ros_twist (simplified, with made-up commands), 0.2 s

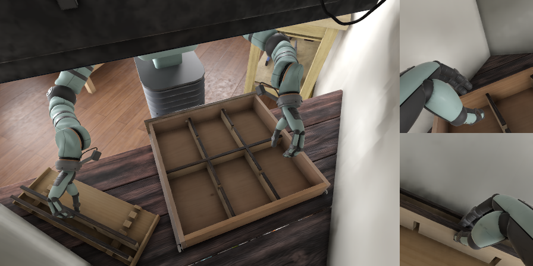R 671 -432 871, 54 8 -84, 63 -70 34, 4, tips 13 31 105, 17 47 105, 3 48 106. L 738 153 971, 27 -44 -86, -96 -12 -24, 36, tips 12 -15 105, 18 -64 105, 4 -64 105. Base. Camera 997 -155 1452, -62 19 -76, 33 94 -3

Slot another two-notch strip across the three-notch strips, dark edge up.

right_twist: {linear: {x: 0.002, y: 0.000, z: 0.018}, angular: {x: 0.00, y: 0.00, z: 0.00}}
right_gripper: {position: 0.000}
right_thumb: {thumb_x: 0.000, thumb_y: 0.000, thumb_z: 0.000}
right_index: {index_x: 0.000, index_y: 0.000, index_z: 0.000}
right_middle: {middle_x: 0.000, middle_y: 0.000, middle_z: 0.000}
left_twist: {linear: {x: 0.000, y: 0.000, z: 0.000}, angular: {x: 0.00, y: 0.00, z: 0.00}}
left_gripper: {position: 0.036}
left_thumb: {thumb_x: 0.000, thumb_y: 0.000, thumb_z: 0.000}
left_index: {index_x: 0.000, index_y: 0.000, index_z: 0.000}
left_middle: {middle_x: 0.000, middle_y: 0.000, middle_z: 0.000}
cmd_vel: {linear: {x: 0.000, y: 0.000}, angular: {z: 0.00}}
